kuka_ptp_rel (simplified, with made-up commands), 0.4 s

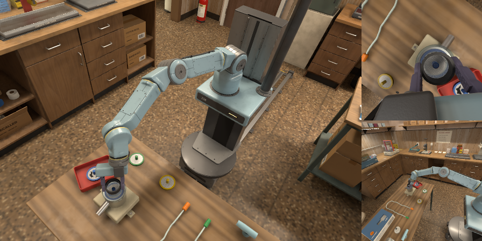R joints 14 74 33 42 -24 56 -67, 834 20 926, 35 36 -86, 74 -68 1, 52. Torso joints 581. Base. Camera 1064 380 1706, -58 -37 -72, -61 79 9

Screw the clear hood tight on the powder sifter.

PTP_REL {A1 -10.56, A2 -5.23, A3 -22.21, A4 6.97, A5 11.71, A6 -16.22, A7 39.21}
GRIP(43.0)
SET_torso({t1 0.9})
